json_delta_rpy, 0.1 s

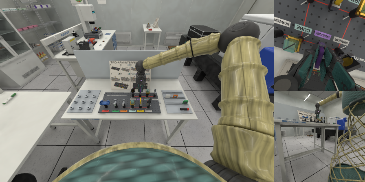R 728 -112 977, 0 0 -100, 11 99 0, 16. Base. Camera 131 -10 1557, 70 -8 -71, -12 -99 0

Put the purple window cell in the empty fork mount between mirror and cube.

{"arm": {"grip": 0.22}}
